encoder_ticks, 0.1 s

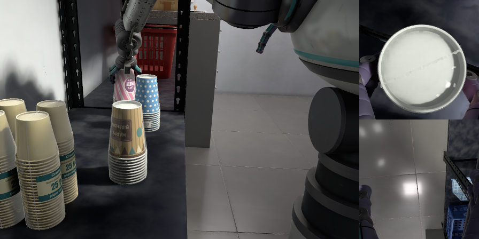R joints 140 -7 54 96 -33 -58 -22, 272 46 229, 0 0 -100, 0 100 0, 83, tips 0 -50 96, 8 49 97, -8 49 97. L joints 112 26 -17 69 84 -15 -1, 465 425 108, 62 17 -77, 27 -96 0, 55, tips 0 34 96, 8 -32 97, -8 -33 97. Torso joints 149. Camera -376 268 290, 94 -1 -34, 1 -100 4
3639,1964,2660,3136,1671,1390,1794,83,0,-50,96,8,49,97,-8,49,97,3326,2343,1849,2830,3009,1882,2039,55,0,34,96,8,-32,97,-8,-33,97,149

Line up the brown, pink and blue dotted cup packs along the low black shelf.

3639,1964,2660,3135,1671,1390,1794,83,0,-50,96,8,49,97,-8,49,97,3326,2343,1849,2830,3009,1882,2039,40,0,40,96,8,-33,97,-8,-34,97,149
